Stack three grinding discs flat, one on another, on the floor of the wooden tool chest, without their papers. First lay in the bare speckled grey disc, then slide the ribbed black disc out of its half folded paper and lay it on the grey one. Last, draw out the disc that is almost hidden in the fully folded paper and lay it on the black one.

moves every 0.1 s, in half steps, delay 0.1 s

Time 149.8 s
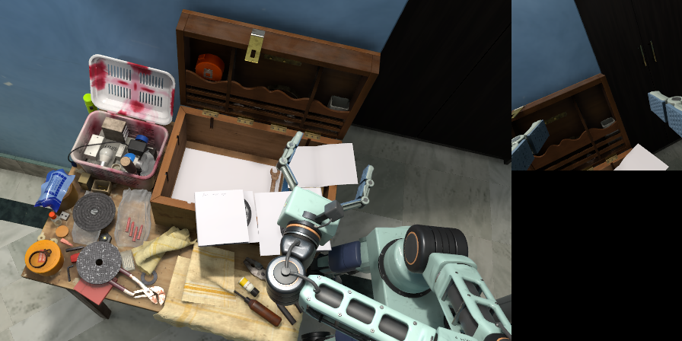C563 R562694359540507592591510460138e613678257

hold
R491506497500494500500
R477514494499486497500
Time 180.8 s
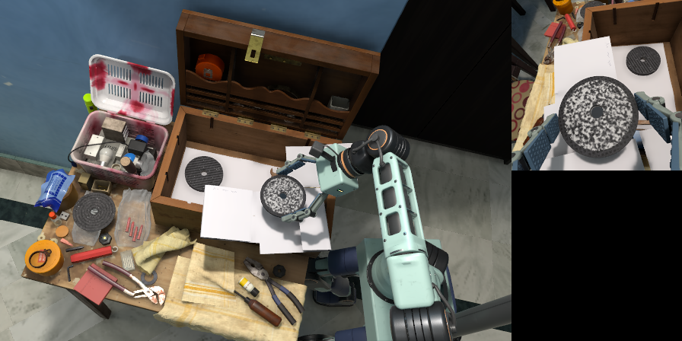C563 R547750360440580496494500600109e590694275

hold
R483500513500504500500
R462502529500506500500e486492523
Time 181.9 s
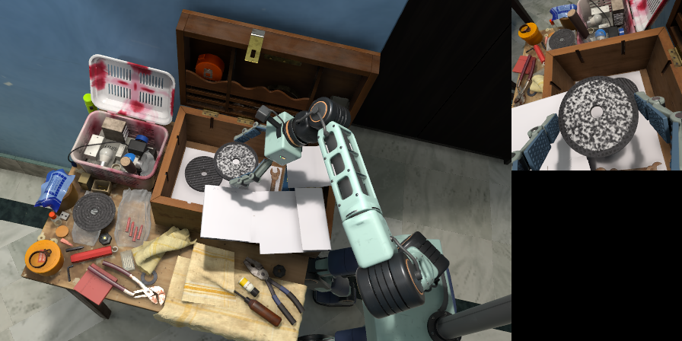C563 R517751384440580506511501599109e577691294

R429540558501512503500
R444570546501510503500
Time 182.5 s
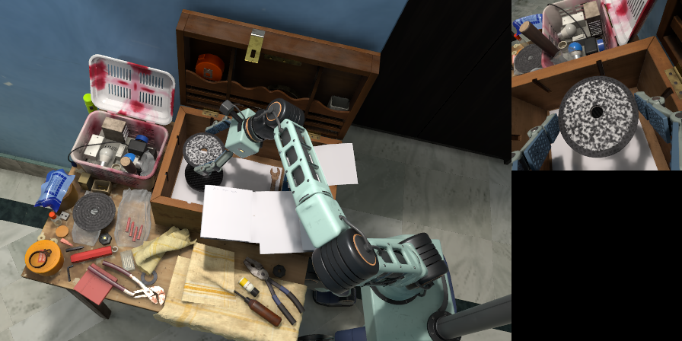C563 R500771398439579512521500598109e562700305

R502600501
R503582499
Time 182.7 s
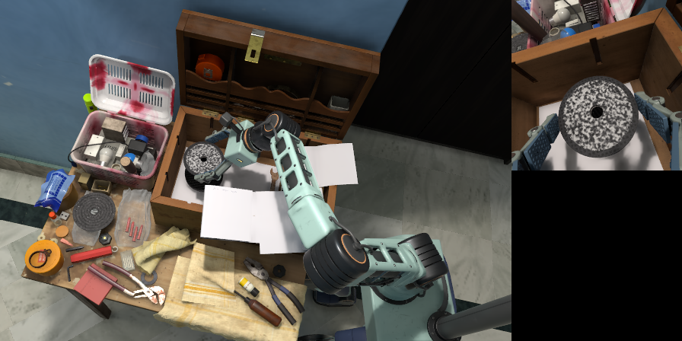C563 R500784398439579513521500598109e558704306

R503560499
R502544501
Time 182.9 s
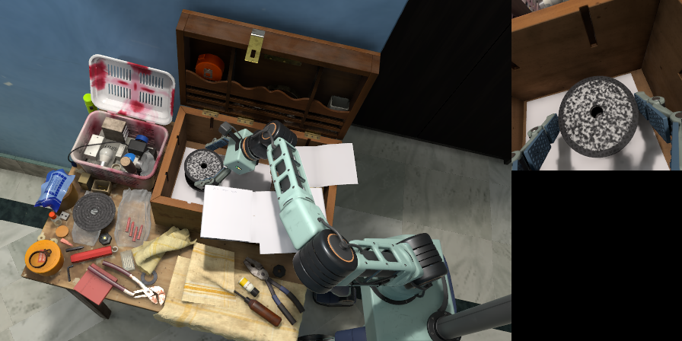C563 R500793398439579513521500598109e555708308

R502530501
R501522498
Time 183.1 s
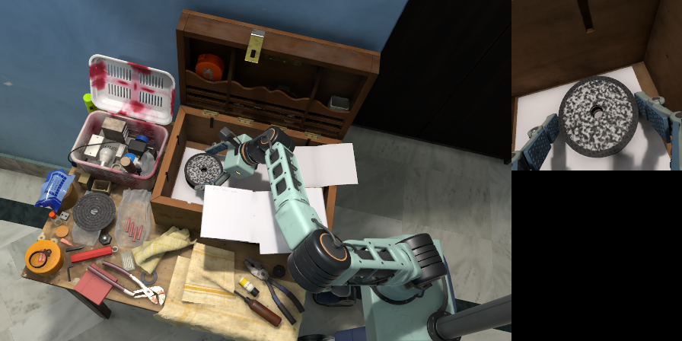C563 R500798398440579513521500598109e553710308

R501512498
hold
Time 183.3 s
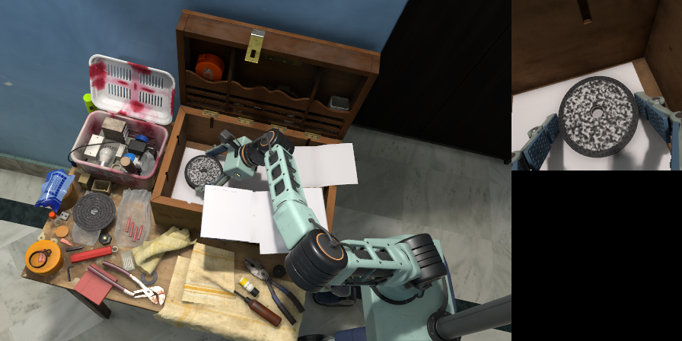C563 R500800398439578513521500598109e553711309

hold
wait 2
R500504500499500497513
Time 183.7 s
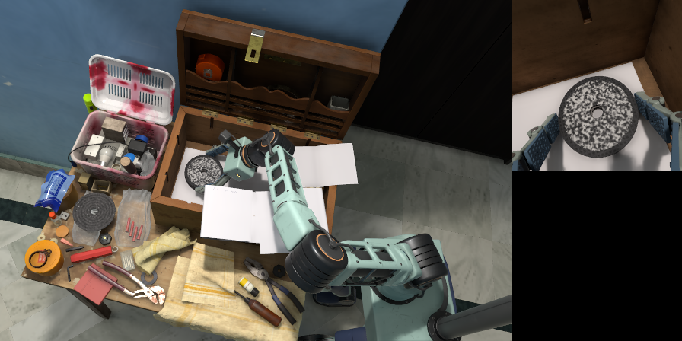C563 R500800398439578513521500598109e553711308

hold
R500502500498500499500
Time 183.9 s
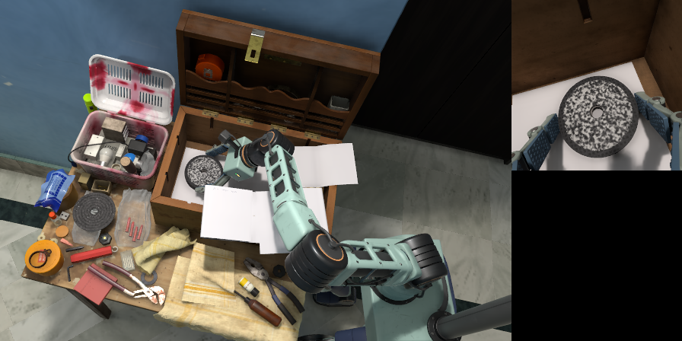C563 R500801398440579513521500598112e553711308

R500494500
R500478500
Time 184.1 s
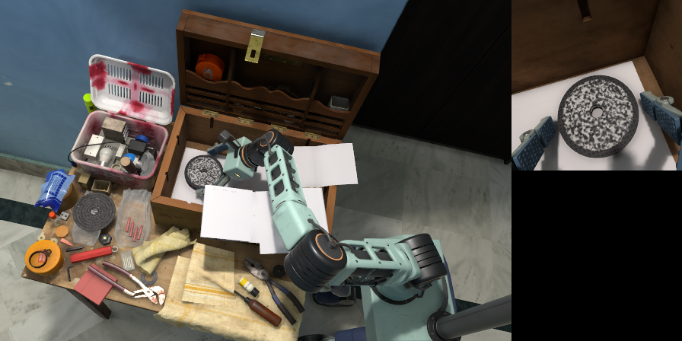C563 R500801398440579513521500598122e552712309

R500458500
R500436500
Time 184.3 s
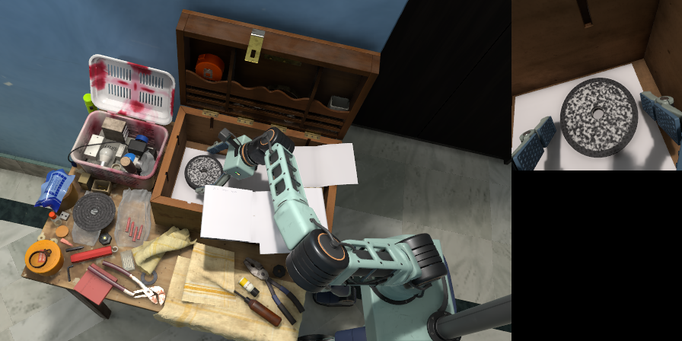C563 R500798398440579513521500598122e553711309

R500418500
R502406501
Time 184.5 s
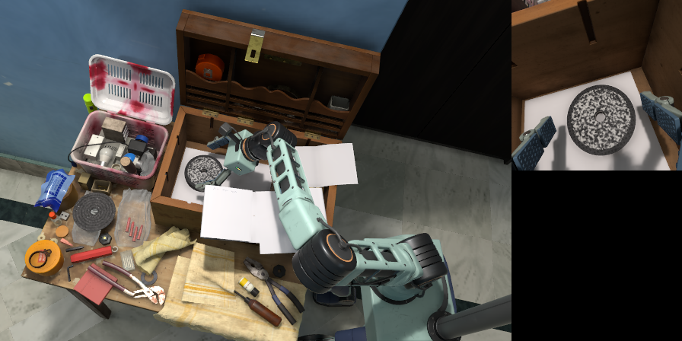C563 R500790398440579513521500598122e556708307

R500404500
R500400500
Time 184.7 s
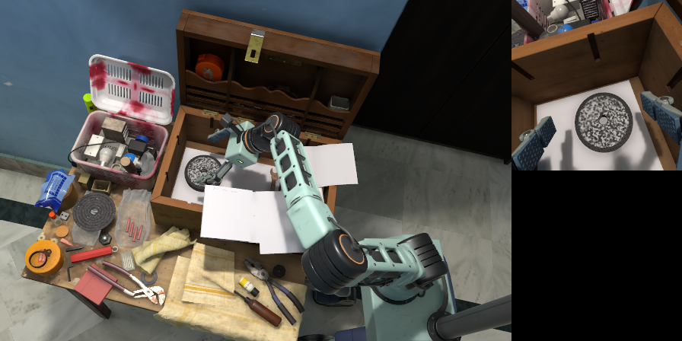C563 R500779398440579513521500598122e559703306

R503402499500500500505
R513404498
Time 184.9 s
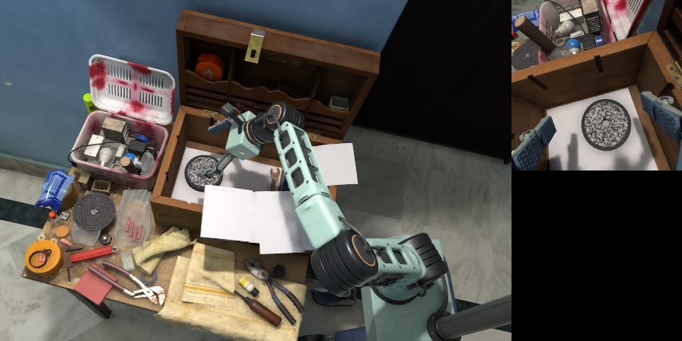C563 R500768398440579513521500598122e563700305

R522406497500498500511e530474493
R534420495e528476493
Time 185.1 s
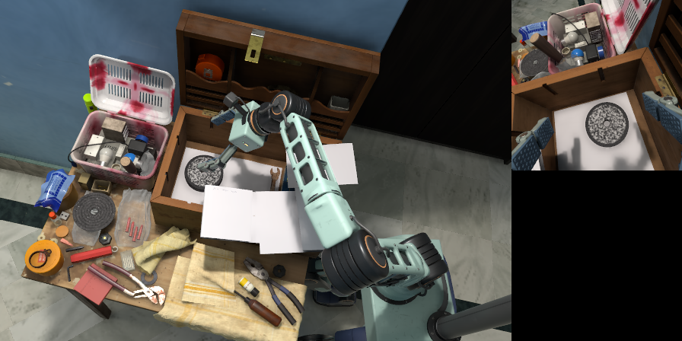C563 R502757398440579513521500598129e566696304

R536436493500500500506e529476491
R532454494e523482493
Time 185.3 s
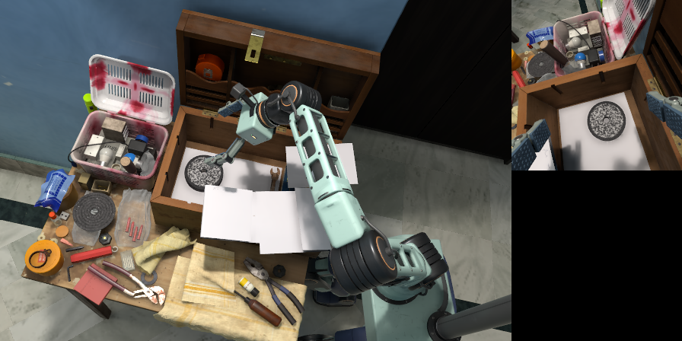C563 R506749397440579513521500598136e569694303

R523472495e516490497
R511486498e506496500
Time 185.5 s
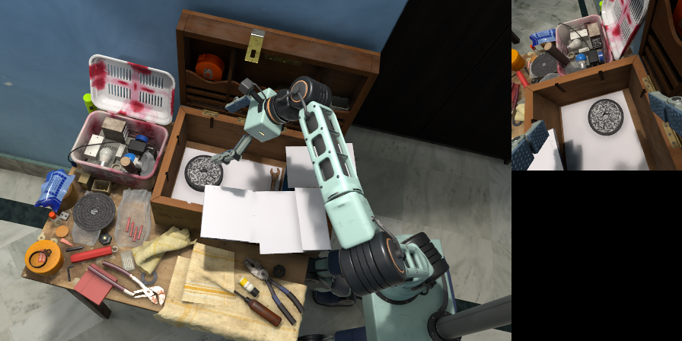C563 R510744397440579513521500598138e572692302

hold
hold
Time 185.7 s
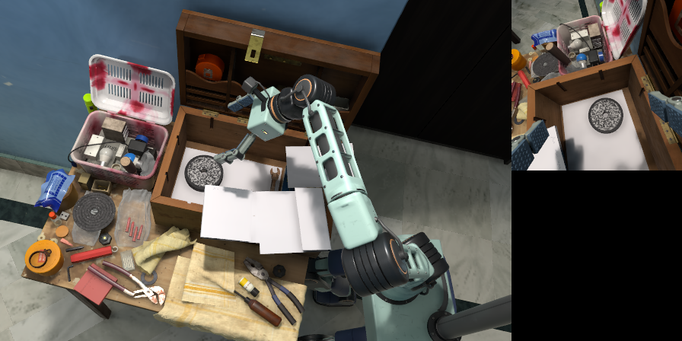C563 R511743396440579513521500598138e573691302

hold
hold
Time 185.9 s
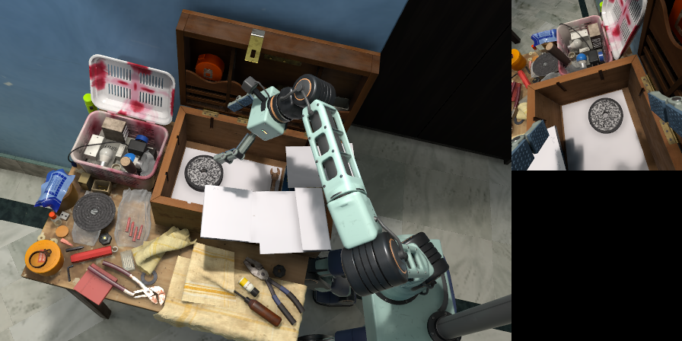C563 R511743396440579513521500598138e573691302

hold
hold
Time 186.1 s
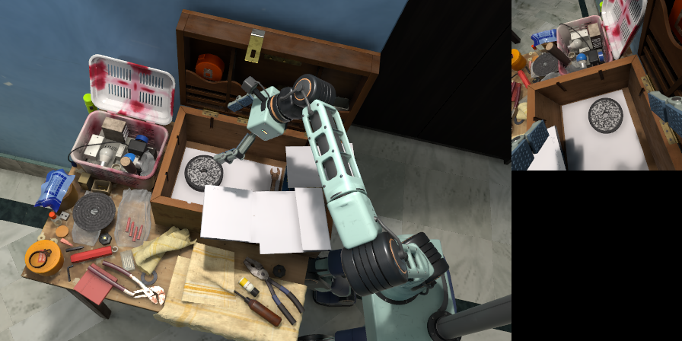C563 R511743396440579513521500598138e573691302

hold
hold
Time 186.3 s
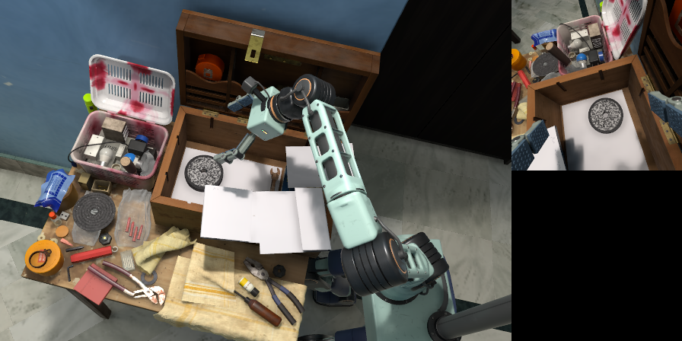C563 R511743396440579513521500598138e573691302

hold
hold
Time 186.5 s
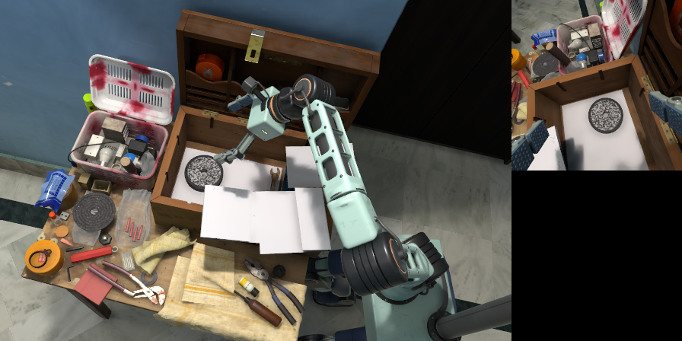C563 R511743396440579513521500598138e573691302

done
